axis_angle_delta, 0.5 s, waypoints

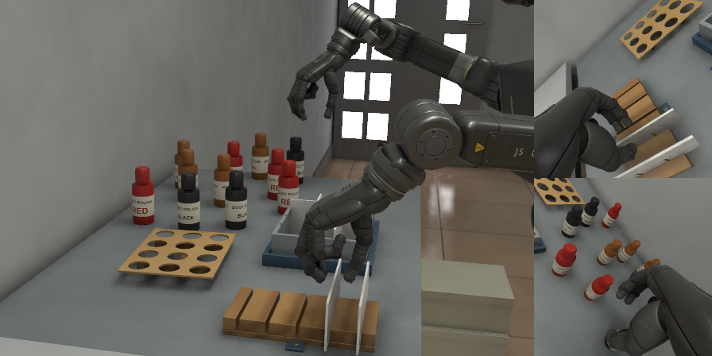R 529 -168 984, 0 0 -100, 98 21 0, 44, tips 15 17 124, 23 76 125, 6 76 125, -10 40 66, -21 39 60. L 598 488 886, 0 0 -100, -96 29 0, 22, tips 15 -28 125, 23 -65 126, 6 -66 126, -10 -40 66, -22 -39 59. Base. Camera 767 1329 1243, -9 -96 -26, -100 8 2

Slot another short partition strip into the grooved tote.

right position: 0.0 0.0 0.0; gripper: 4.4; thumb: 0.0 0.0 0.0; index: 0.0 0.0 0.0; middle: 0.0 0.0 0.0; ring: 0.0 0.0 0.0; little: 0.0 -0.1 0.0
left position: 0.1 -0.2 -0.8; rotation: 0.39 -0.59 -0.71 0.2; gripper: 1.3; thumb: 0.0 -0.6 0.0; index: 0.0 0.6 0.0; middle: 0.0 0.6 0.0; ring: 0.0 0.0 -0.1; little: 0.0 0.0 0.0
